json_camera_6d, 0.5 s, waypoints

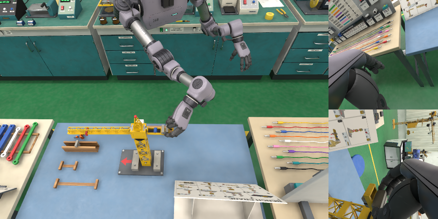R 16 82 855, -70 42 58, -4 79 -62, 33, tips 15 23 124, 23 71 125, 5 71 125, -12 43 56, -28 40 51. L 457 -284 1259, 4 62 78, -47 -68 56, 96, tips 15 12 123, 26 -105 124, 5 -106 125, -16 -106 122, -40 -102 103. Base. Camera 1802, -4 -62 -79
{"right": {"position": [0.016, 0.082, 0.855], "rotation": [0.711, 0.455, 0.536, -0.038, 0.786, -0.617], "gripper": 0.033, "thumb": [0.015, 0.023, 0.124], "index": [0.023, 0.071, 0.125], "middle": [0.005, 0.071, 0.125], "ring": [-0.012, 0.043, 0.056], "little": [-0.028, 0.040, 0.051]}, "left": {"position": [0.457, -0.284, 1.259], "rotation": [-0.884, 0.387, -0.263, -0.467, -0.684, 0.561], "gripper": 0.096, "thumb": [0.015, 0.012, 0.123], "index": [0.026, -0.105, 0.124], "middle": [0.005, -0.106, 0.125], "ring": [-0.016, -0.106, 0.122], "little": [-0.040, -0.102, 0.103]}, "base": [0.000, 0.000, 0.000]}

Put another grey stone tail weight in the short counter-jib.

{"right": {"position": [0.017, 0.083, 0.857], "rotation": [0.711, 0.455, 0.536, -0.038, 0.786, -0.617], "gripper": 0.020, "thumb": [0.015, 0.024, 0.124], "index": [0.023, 0.070, 0.125], "middle": [0.005, 0.071, 0.125], "ring": [-0.012, 0.042, 0.055], "little": [-0.027, 0.039, 0.052]}, "left": {"position": [0.457, -0.284, 1.259], "rotation": [-0.884, 0.387, -0.263, -0.467, -0.684, 0.561], "gripper": 0.096, "thumb": [0.015, 0.012, 0.123], "index": [0.026, -0.105, 0.124], "middle": [0.005, -0.106, 0.125], "ring": [-0.016, -0.106, 0.122], "little": [-0.040, -0.102, 0.103]}, "base": [0.000, 0.000, 0.000]}
